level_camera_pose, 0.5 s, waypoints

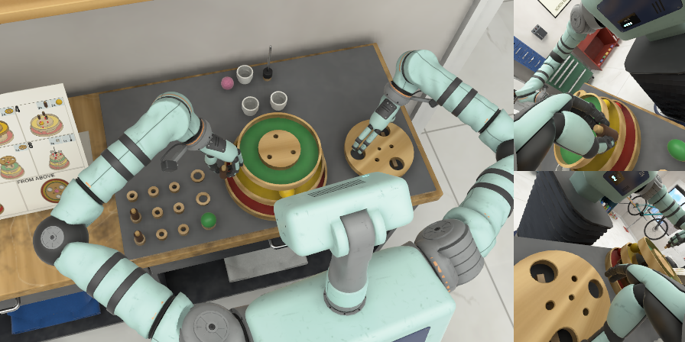R 345 1160 682, -1 100 0, -71 0 -70, 81, tips 13 -24 95, 18 103 95, 3 103 97. L -18 1040 521, 0 100 -2, -100 0 3, 11, tips 13 -28 104, 20 -52 105, 5 -50 105. Base. Camera 1226, 4 89 45, 100 -5 0
R586790421499600500429500430081t500500500i500500500m500500500 L495760380500600498400500503011t500500500i500500500m500500500 B500500500

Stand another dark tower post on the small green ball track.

R586790420499600500429500430081t499500500i500501500m500501500 L517759394500600500400500503000t500492498i499505498m500503498
